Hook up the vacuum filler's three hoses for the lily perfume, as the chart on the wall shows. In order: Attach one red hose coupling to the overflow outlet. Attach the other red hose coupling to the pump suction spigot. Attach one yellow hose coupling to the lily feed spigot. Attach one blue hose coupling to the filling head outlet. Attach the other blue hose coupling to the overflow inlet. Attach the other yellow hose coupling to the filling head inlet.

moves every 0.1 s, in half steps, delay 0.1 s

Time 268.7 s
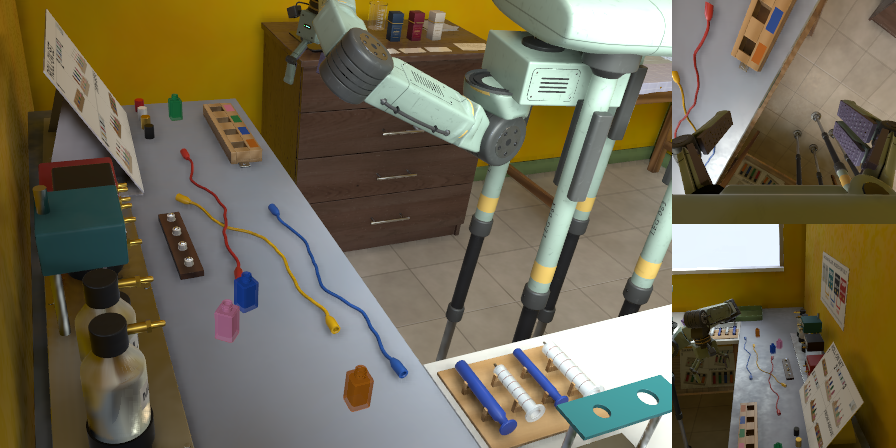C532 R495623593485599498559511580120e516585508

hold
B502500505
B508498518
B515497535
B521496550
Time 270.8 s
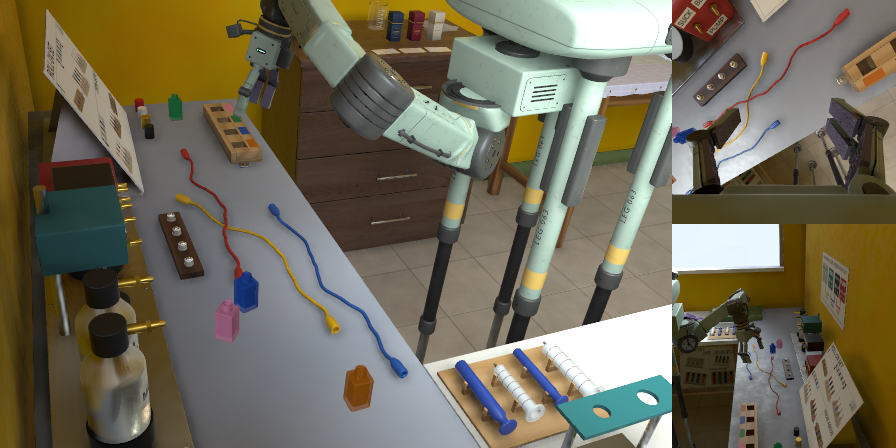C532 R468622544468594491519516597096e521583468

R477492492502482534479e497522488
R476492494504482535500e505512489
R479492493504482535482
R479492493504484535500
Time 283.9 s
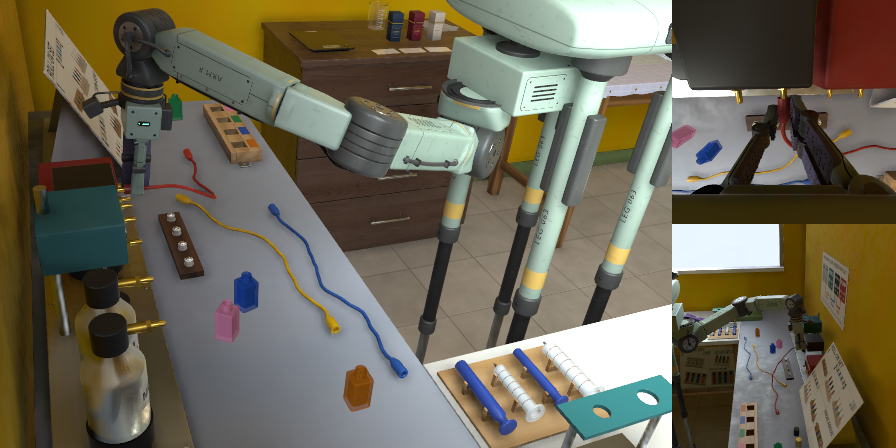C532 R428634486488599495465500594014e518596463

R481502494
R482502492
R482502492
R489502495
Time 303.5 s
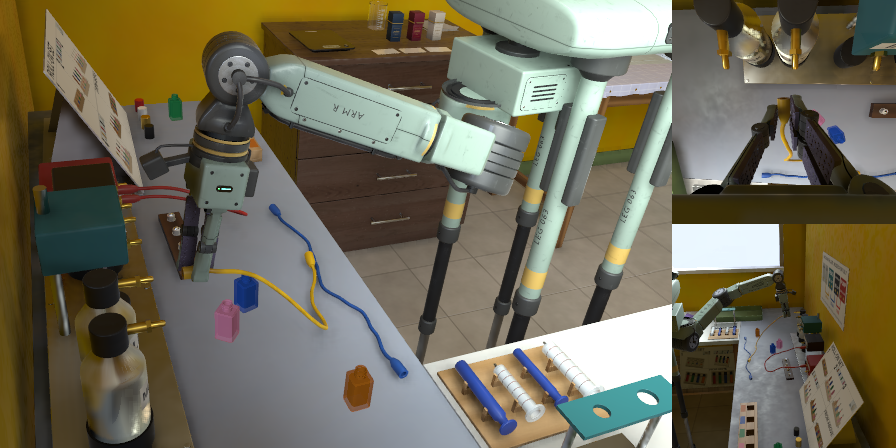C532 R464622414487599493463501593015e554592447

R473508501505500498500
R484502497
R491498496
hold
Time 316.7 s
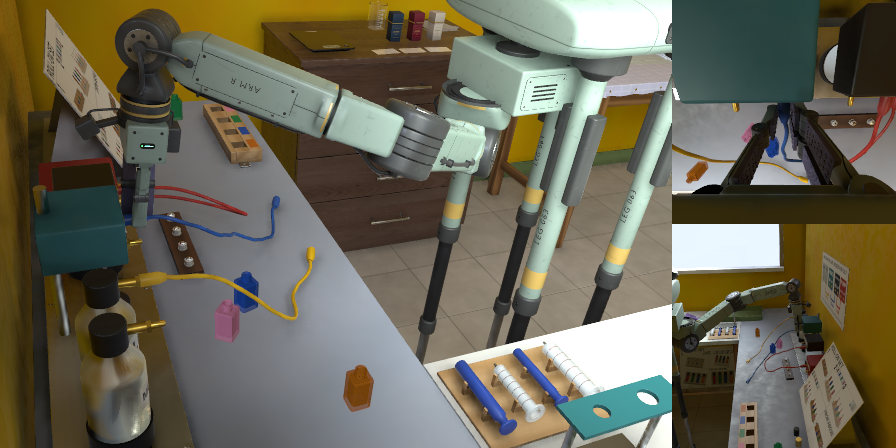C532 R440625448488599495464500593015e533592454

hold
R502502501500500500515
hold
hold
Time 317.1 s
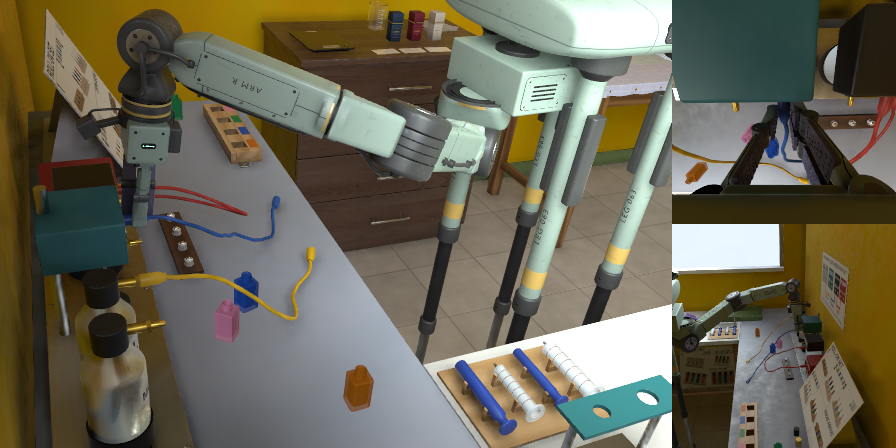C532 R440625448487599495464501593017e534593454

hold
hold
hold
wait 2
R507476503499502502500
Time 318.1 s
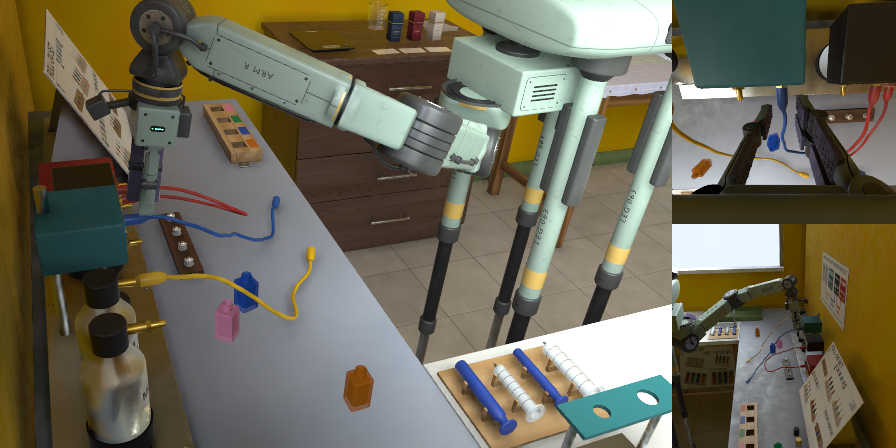C532 R444618452478597490473504596030e542590451

R543506545465542535503
R547512552460546535500
R548512554458546530500
R551514567455548524500
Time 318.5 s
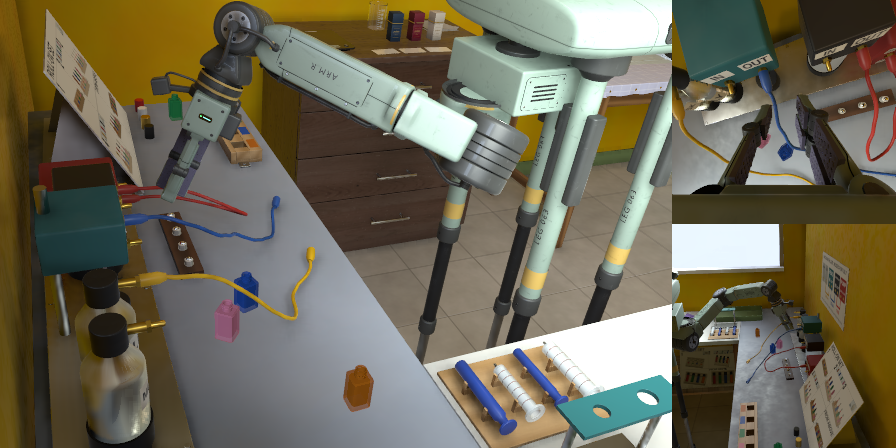C532 R453619461453585476497526597033e565592445

R554516576454552515500
R554520590457556503500
R553522598463556490500
R551526608469558477500
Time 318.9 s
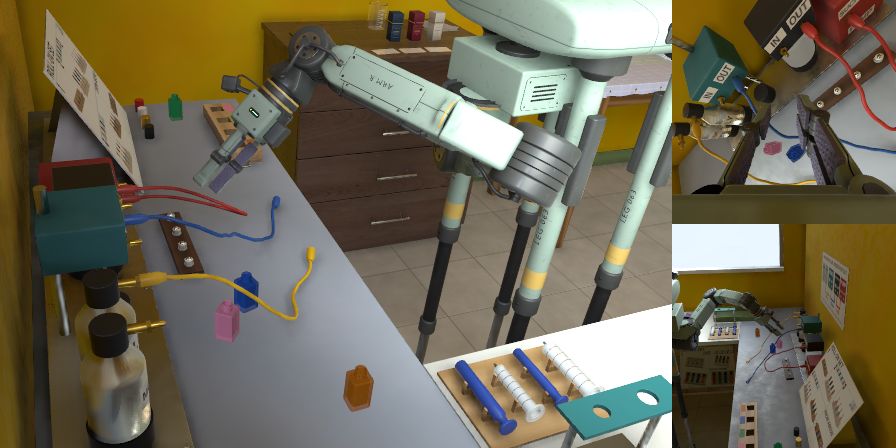C532 R464623478436572472528556578033e576593444

R547526611477560468500
R544530609486562463500e457496503
R541534604490562463500e447504501
R540542601495562463500e439512499
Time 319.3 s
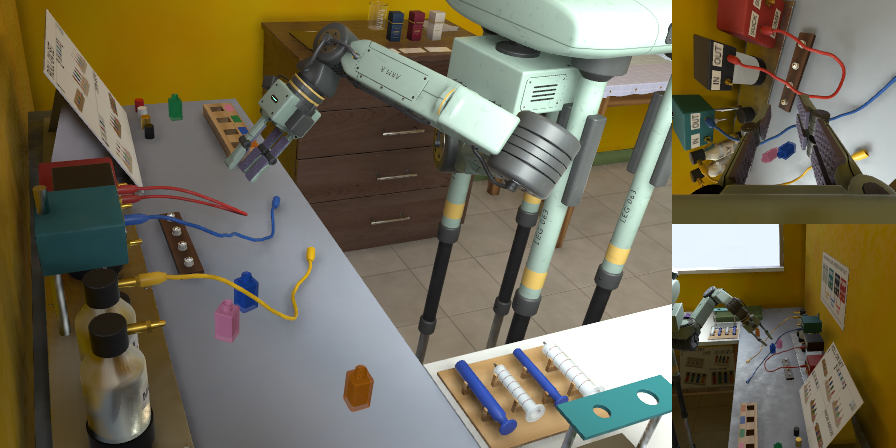C532 R474628501443581486568556547033e570591445

R539548594499562462500e435522498
R535556583504562462500e433538494
R534562576507562464500
R530560561511554470500
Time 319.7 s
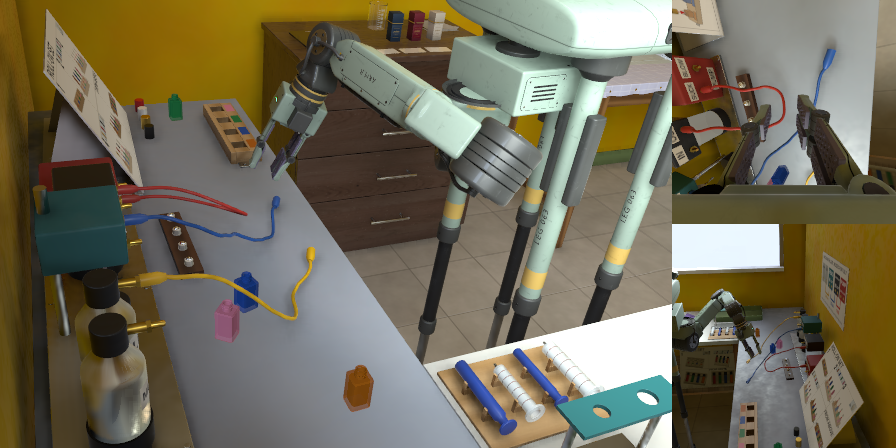C532 R483641522467594510595532504033e556598444

R525552548513544475500
R518542534510532483500
R512530523508522488500
R506520511505512493500
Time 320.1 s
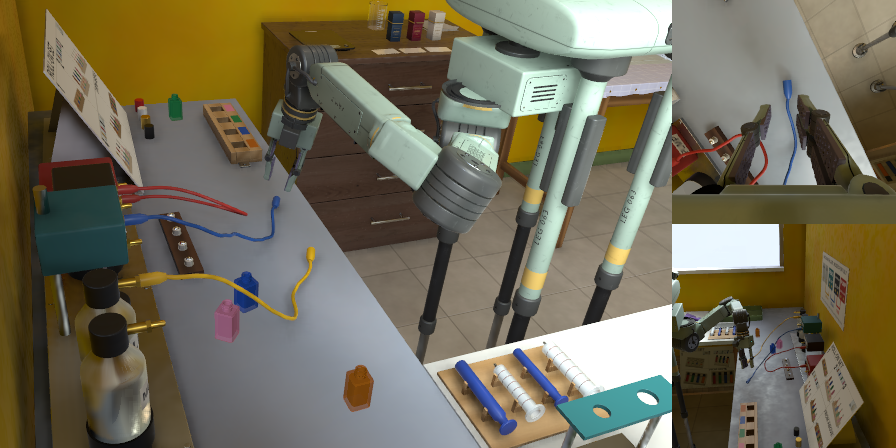C532 R487650529483596522596521483033e548607443

R501510503
hold
R500502500
hold
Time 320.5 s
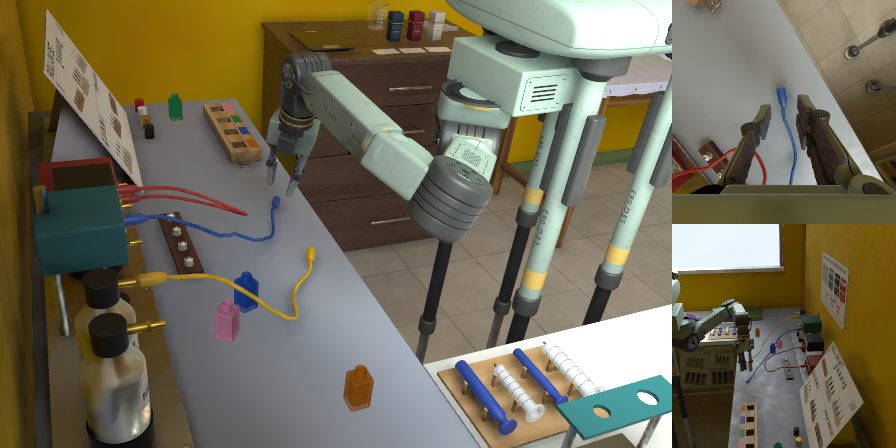C532 R487652530486596524596519480033e548608443

hold
hold
R494516504495492491497
R489534510491484481500
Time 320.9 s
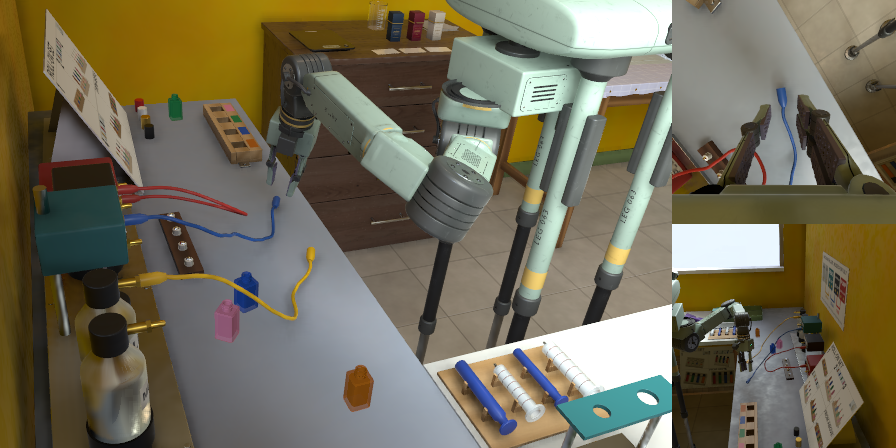C532 R486654531489597522598515483030e546608444

R485546515488478477496
R486550516488478477500
R493544510491484485500
R496534505496492494500
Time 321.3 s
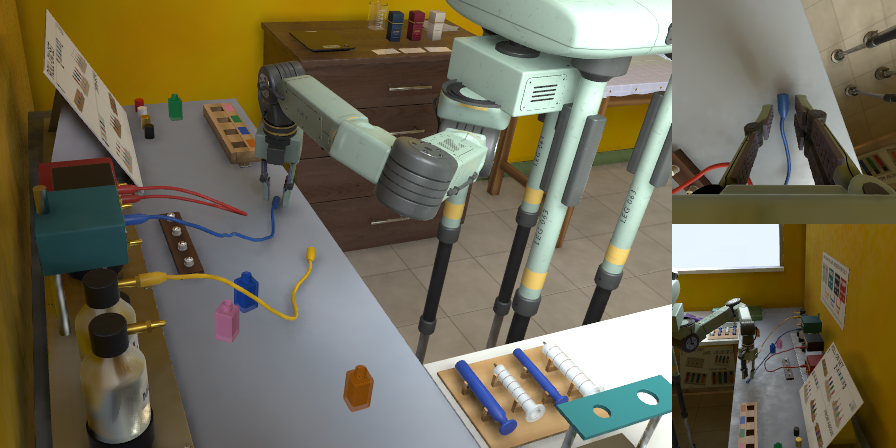C532 R484664533501599514600500496027e535604450

R499518502
R500506500
hold
R500504500500500500473
hold
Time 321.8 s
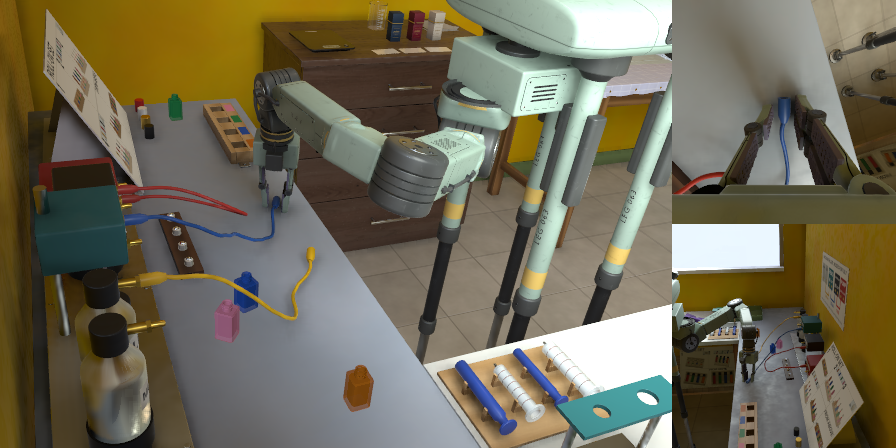C532 R484665533501599514600500496027e534604450

hold
hold
hold
hold
hold
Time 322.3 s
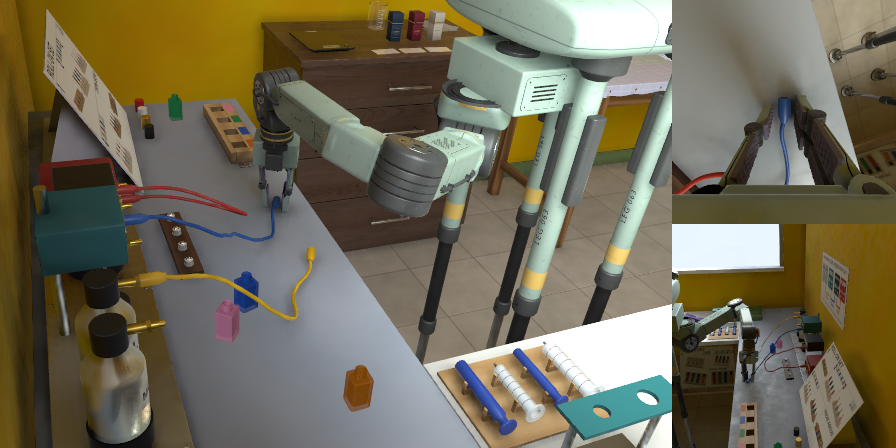C532 R484665533502599513600499496024e533604450

hold
hold
hold
hold
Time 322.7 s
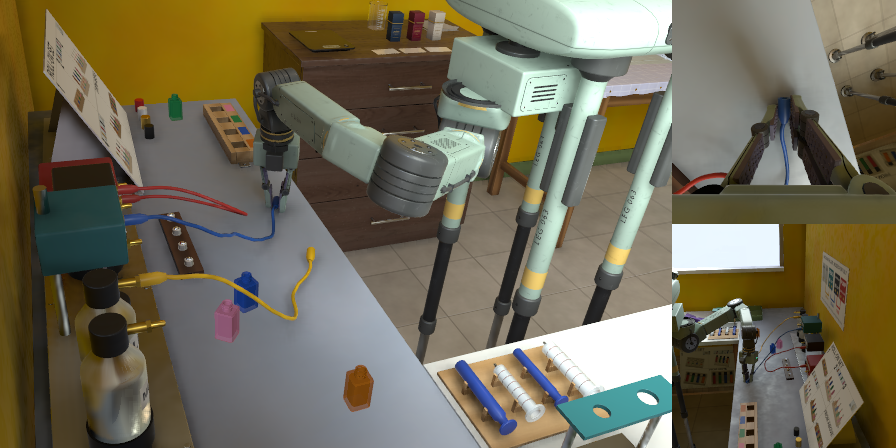C532 R484665533501599514600499496015e534604450

hold
hold
hold
R496478498501498503500
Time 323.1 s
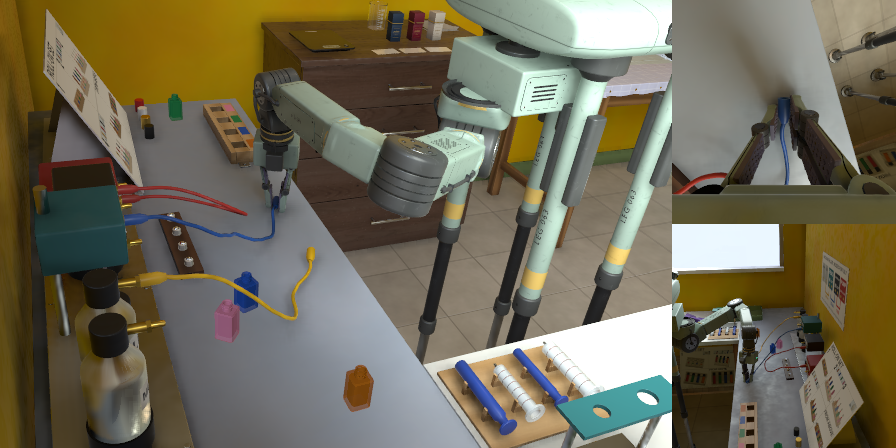C532 R484665533501599514600499496014e534604450

R493452495499492506500
R486436487498478514500
R477434479497462523500
R468438473498450530500
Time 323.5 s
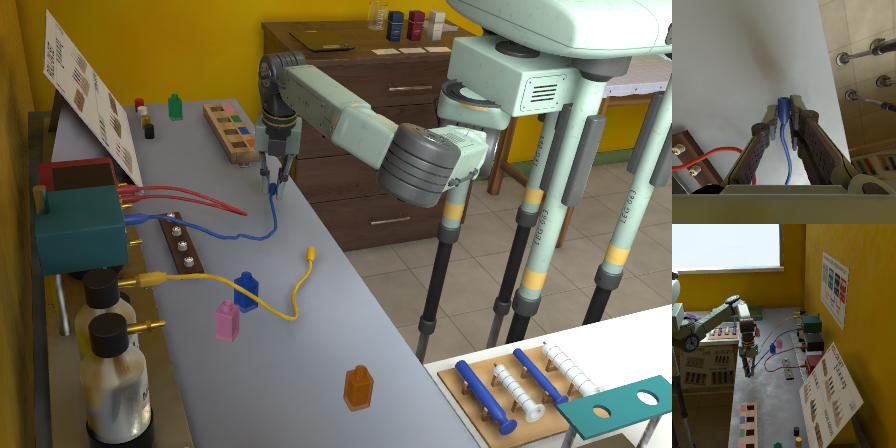C532 R481653531489599512599509512014e539597450

R465438471502444536500e542484488
R461438465504440539500e540498485
R457440459510438537500
R449446451515438531500
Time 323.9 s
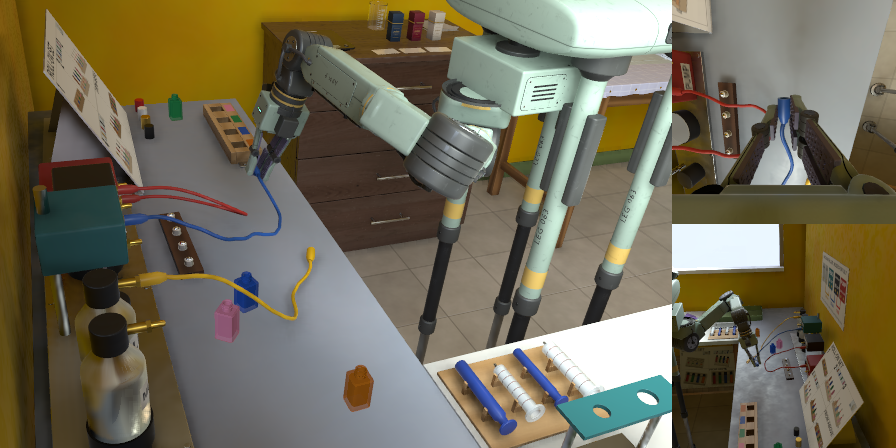C532 R473640523461592504579532552014e548593448

R442450444520438524500e522502495
R432458432521436516500e497524492
R425466423525434509500e486518498
R420472419526432501500
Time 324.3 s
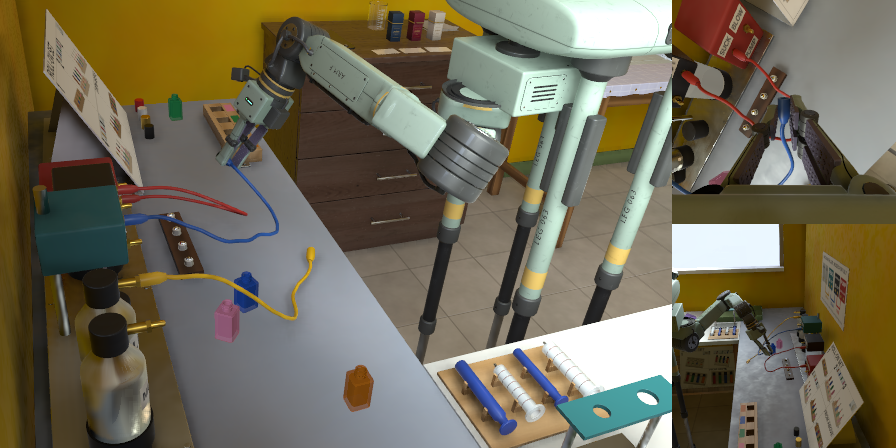C532 R459631510450587497542528586014e550595447

R418478413526434496500
R417484411525434493500
R423490411524436491500
R447504417522440481500
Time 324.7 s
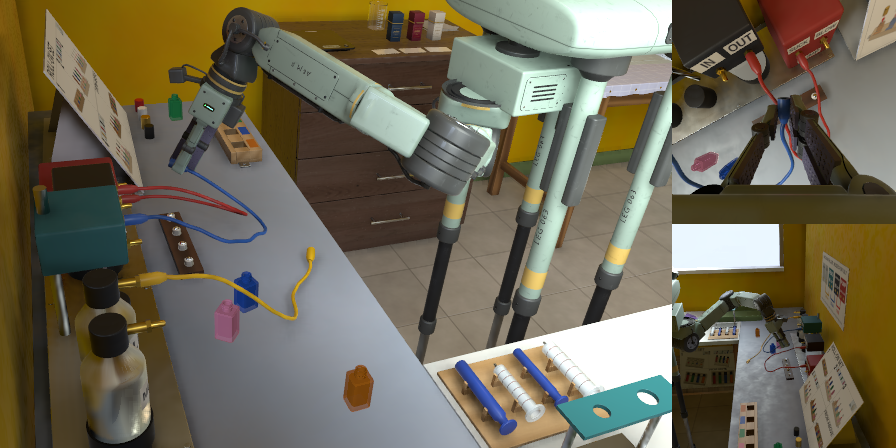C532 R442628491458590491497508600014e543593450

R473520429519448471500
R495530443516458468500
R505530459513470471500
R500524471507482479500
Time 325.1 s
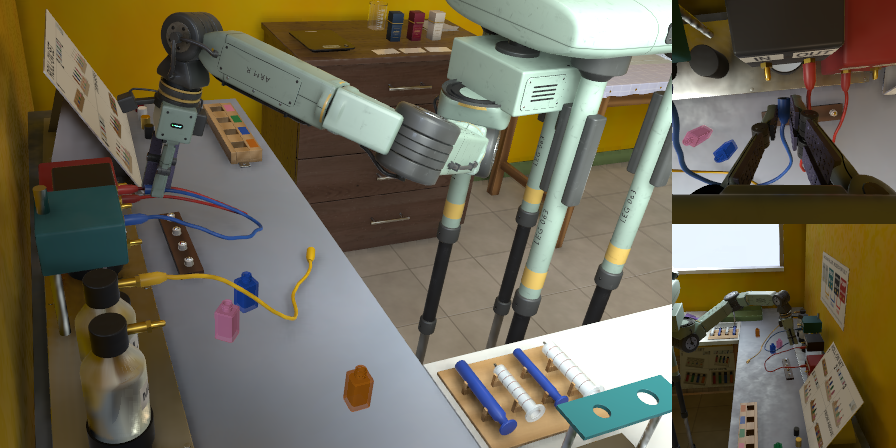C532 R440633477483598494465499594014e534593453

R488516477504490486500
R484506486
R488502492
R493498497500500500500
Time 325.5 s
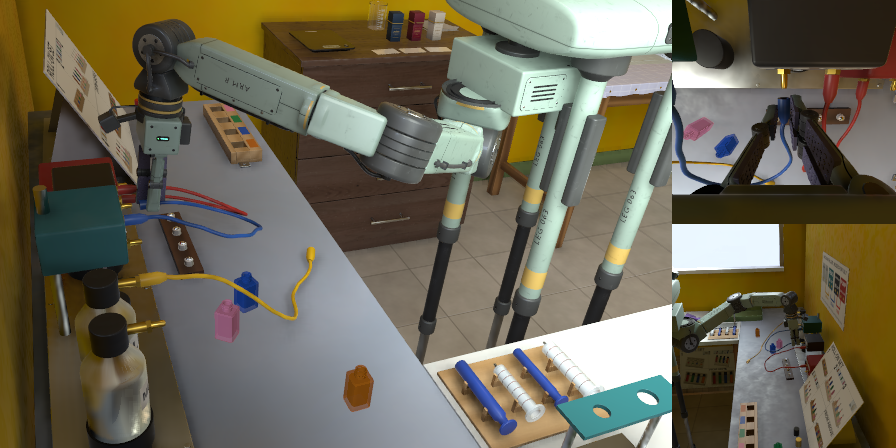C532 R437635475487599495463500593014e530594455

hold
R498500499
hold
hold
R496500500
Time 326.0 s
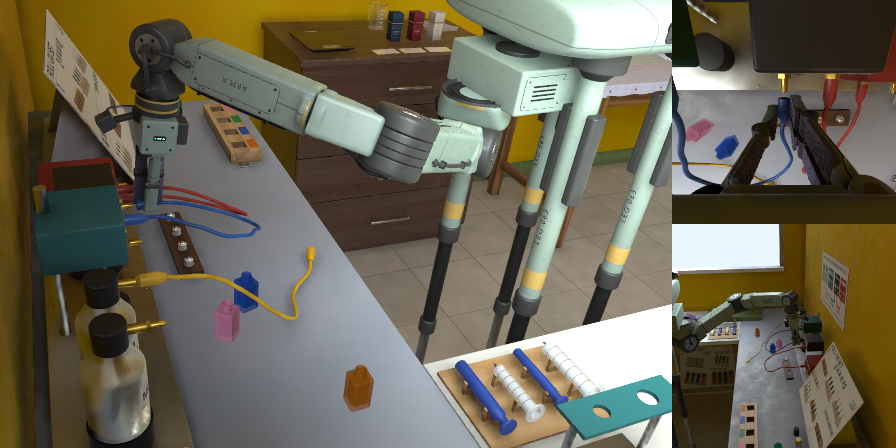C532 R436635475487599495463500593014e530594456

R494500499
R492500499
R493500497
R491500496
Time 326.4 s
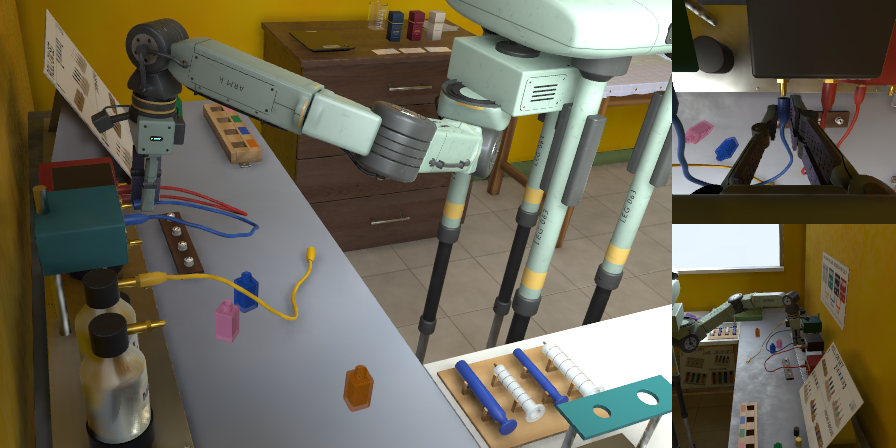C532 R435635474487599495463500593014e528594457

R489500495
R487500494
R484500493
R483500495
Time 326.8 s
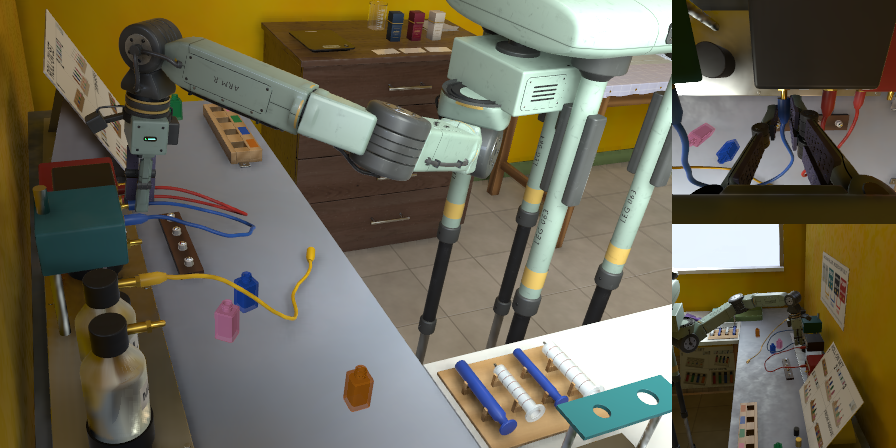C532 R432635473488599495463500593014e526595458

R481500494
R481502494
R479502493498500504500
R483502495
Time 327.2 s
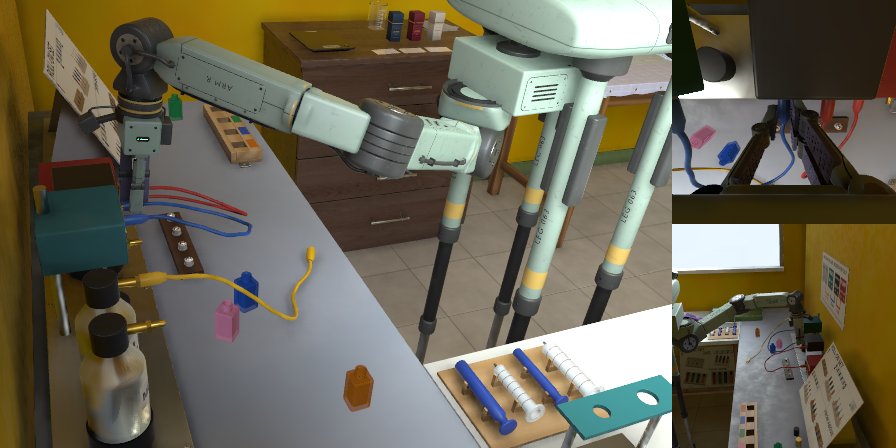C532 R431635473489599495463500593014e524595459

R487502494
R493502497
R498502499
R502502501
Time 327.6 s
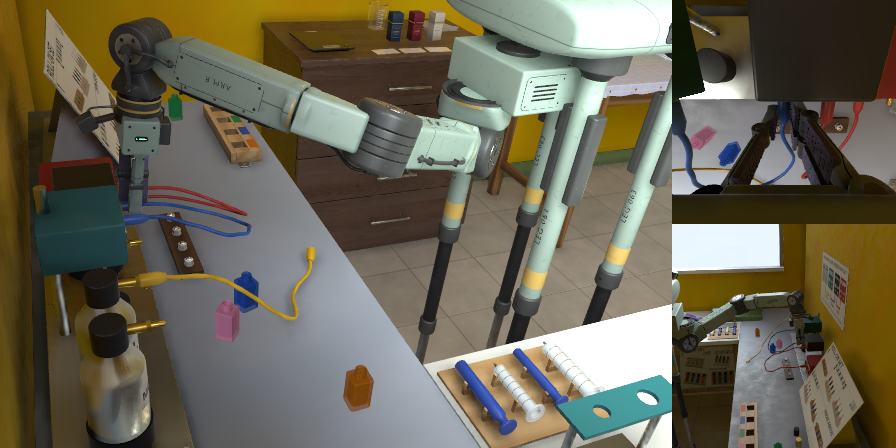C532 R431635473488599495463500593014e524595459

R504500502
hold
hold
R502500501500500500515
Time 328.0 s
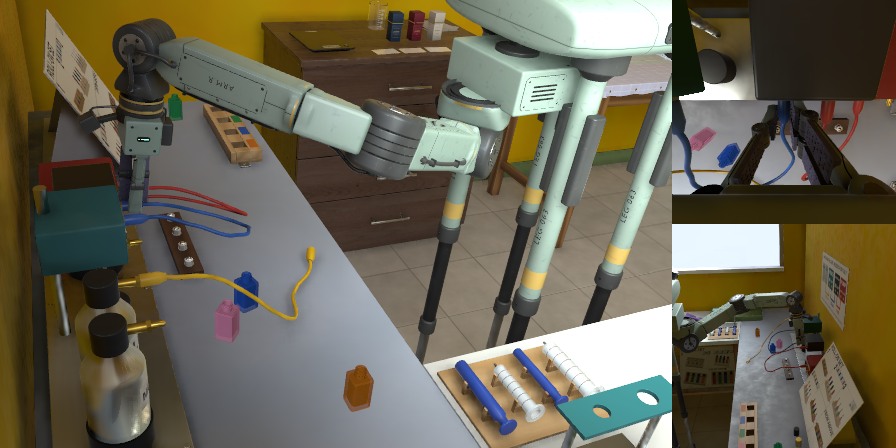C532 R431635473487599495463500593014e525595458

hold
hold
hold
hold
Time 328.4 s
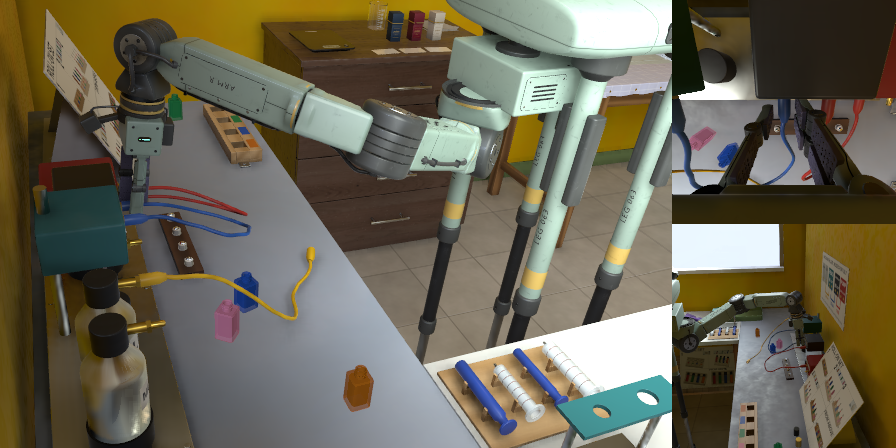C532 R431635473487599495463500593029e526595458

hold
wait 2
R507478503
R515458506498504504500
R525456507492512512500
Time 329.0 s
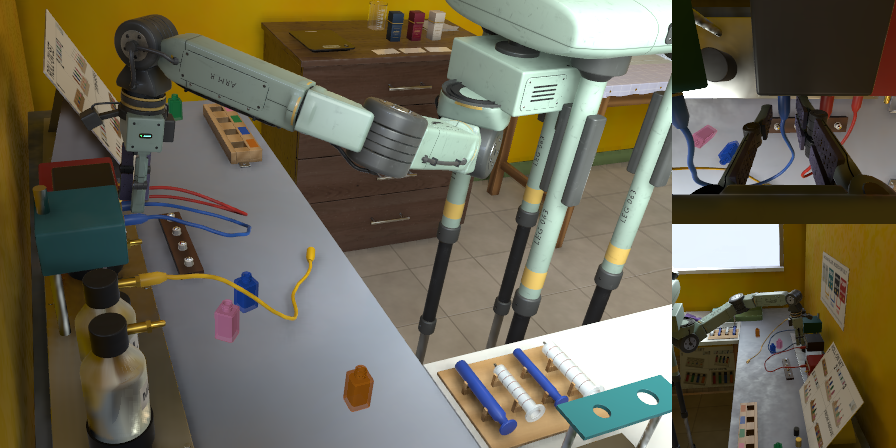C532 R434629474485599494465500594030e527592458

R532470506487520520503
R541484505479530528503e582498458
R547496508471538535500
R550502507466540537500
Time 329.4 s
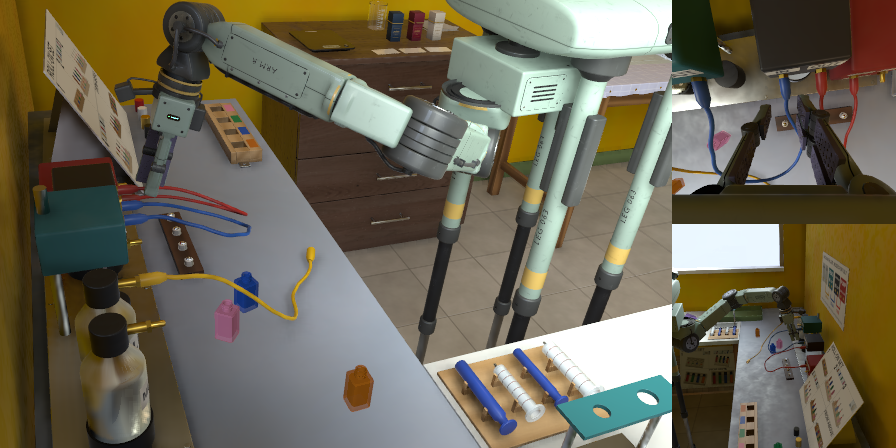C532 R441626475465592484482510598033e544591450

R553502508462542536500
R559504511460544526500
R566508514458546516500
R572514515457548503500
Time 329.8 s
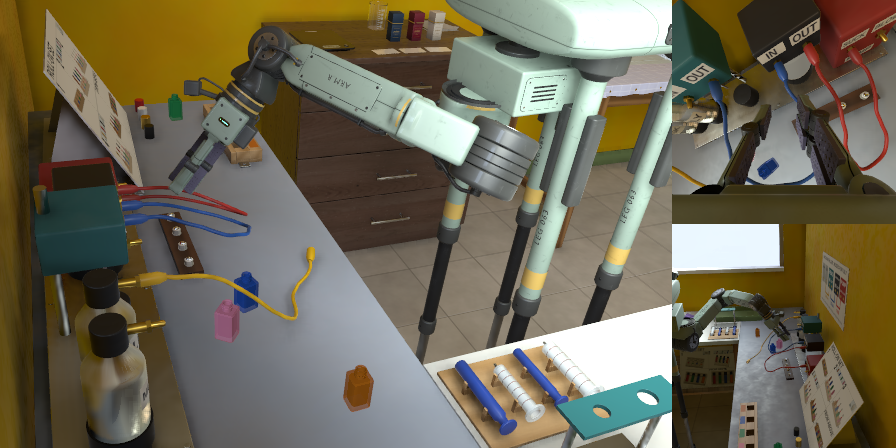C532 R453627477440576475509538592033e565593444

R579520513459550488500
R578524513467550475500
R577526514474550464500
R579530515481550459500
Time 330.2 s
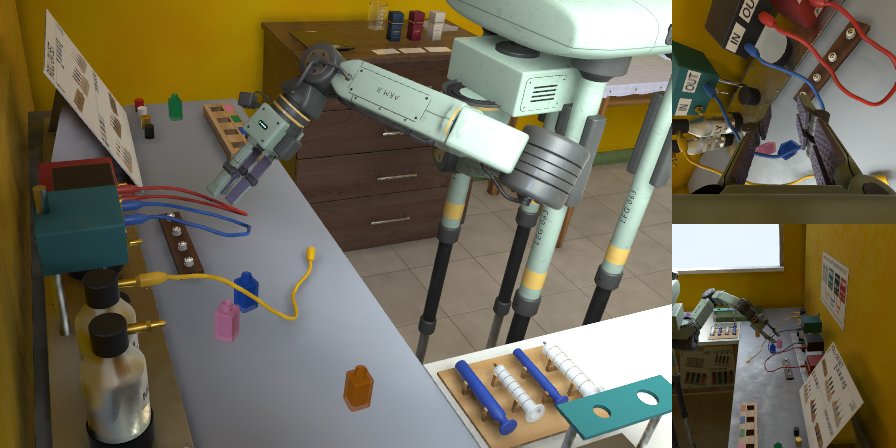C532 R470631480442578477546555569033e580594444

R577534514488550458500
R579538515495554456500
R580542516501556454500
R576544516508552458500
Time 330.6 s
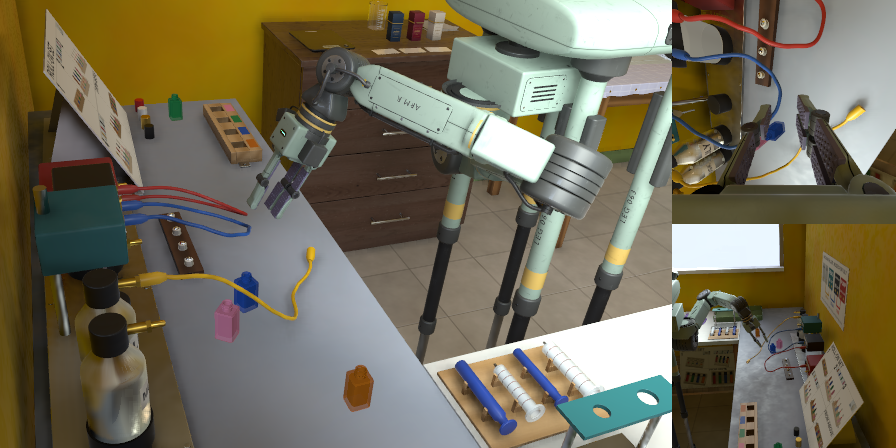C532 R487639483461591491582539541033e587599443

R573546517515548461500e508552486
R568544515519544467500
R554536511520536474500
R540528509518526479500
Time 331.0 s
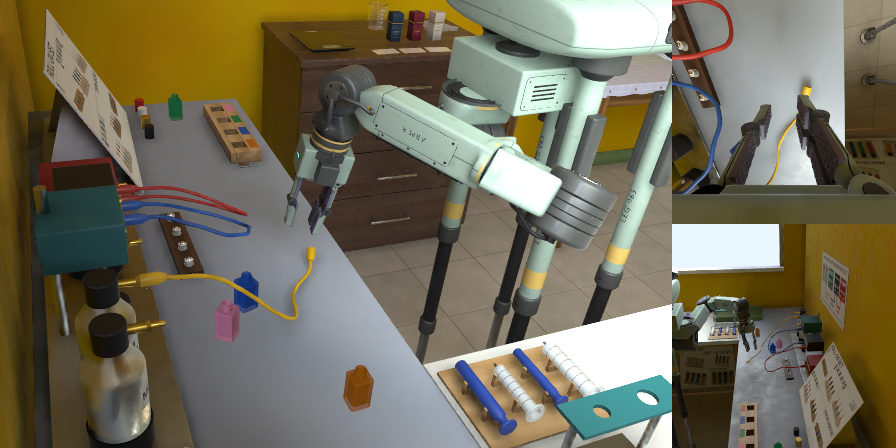C532 R502648487484598513598515512033e590610441

R529522509514518484500
R515514505506510492500
R504508500
R500504500501500498500
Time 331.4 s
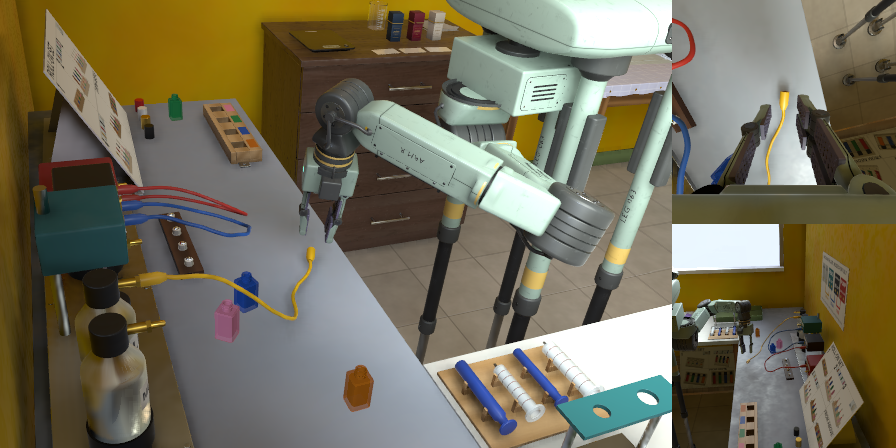C532 R505651488490598518599509507033e591614440

R500502500
hold
hold
R496520500498504495497
R492540503493510490495
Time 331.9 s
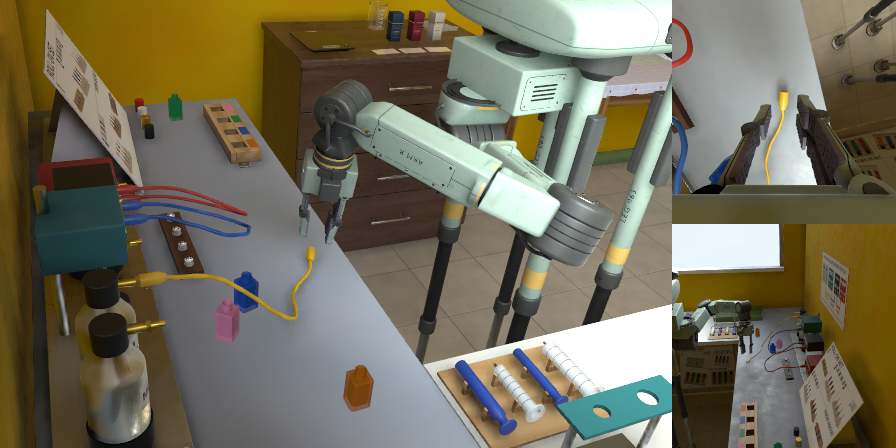C532 R504653487491598518600508506032e590614440

R491552505492514488500
R493552506494512489500
R497544503496508494500
R497532501
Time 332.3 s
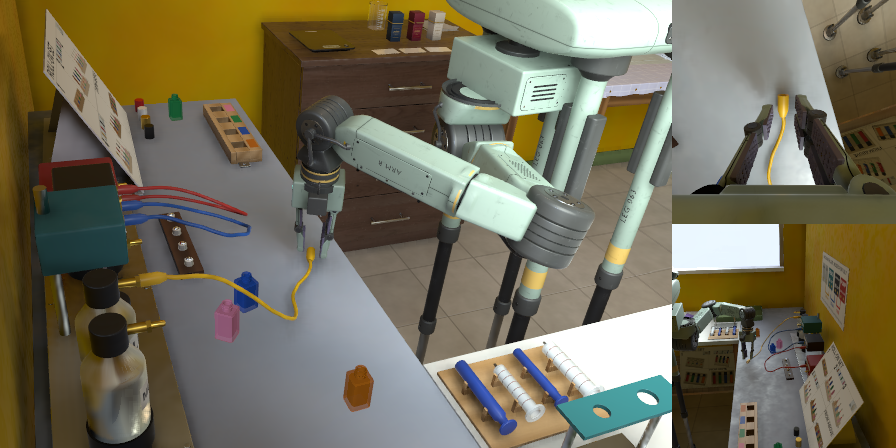C532 R503662488500599515600500498028e582615439

R500514500
R500504500500500500500
R500504500500500500473
hold
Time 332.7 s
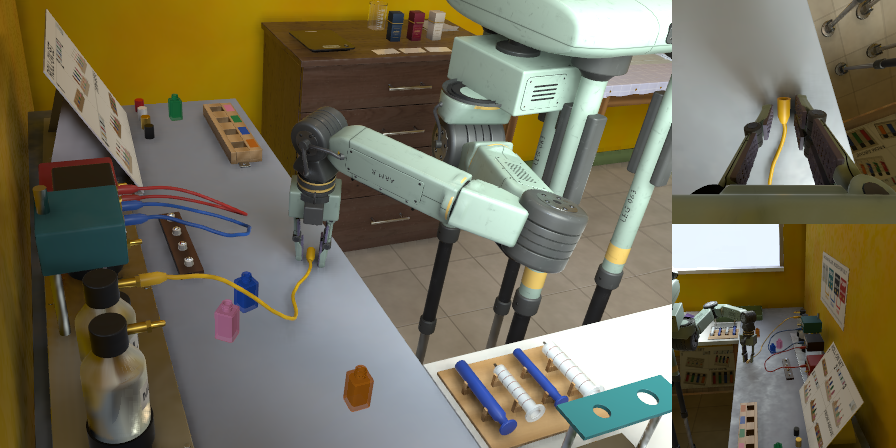C532 R503665488501599514600500497028e582616439

R500504500500500500500
hold
hold
hold
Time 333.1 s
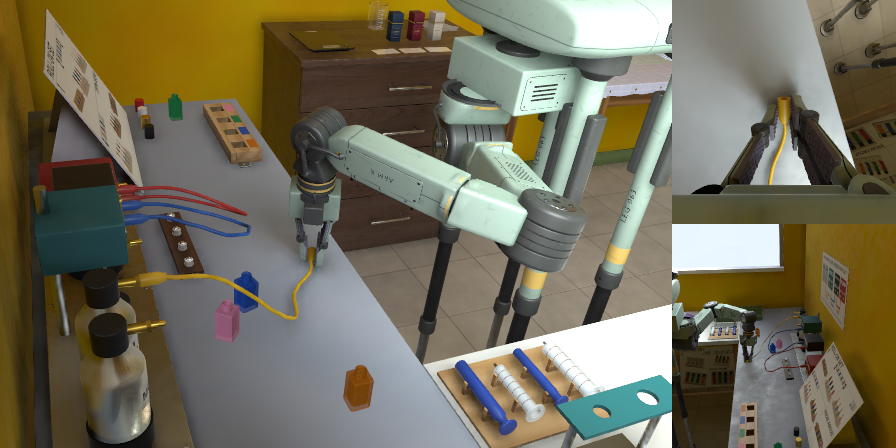C532 R503665488501599514600499497015e582616439

hold
hold
hold
hold
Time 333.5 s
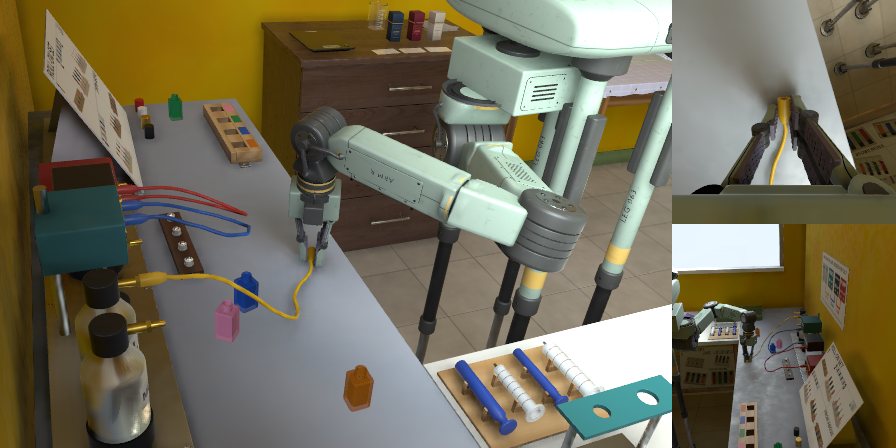C532 R503665488501599514600499497014e582616439

R496476498499498502500
R492450494498492505500
R485434485489478515500
R476432474483464523500
